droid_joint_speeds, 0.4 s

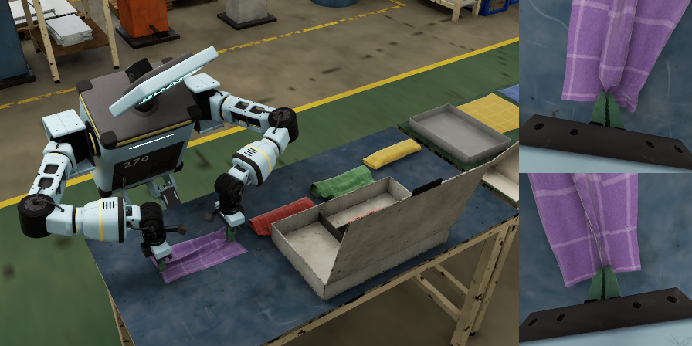R joints 122 36 -98 107 89 -80 -19, 490 -141 16, 0 4 -100, 100 -1 0, 3. L joints 127 29 -104 104 92 -76 -18, 493 104 17, 0 -3 -100, -100 2 -1, 3. Torso joints 340. Base. Camera 1649 -501 1272, -67 42 -61, 54 84 -1

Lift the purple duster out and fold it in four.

[-0.01, 0.00, 0.00, 0.00, -0.01, 0.01, 0.00, 1.00, -0.01, -0.01, 0.00, -0.01, 0.00, 0.00, -0.01, 0.95, 0.000, 0.000, 0.000, 0.000]
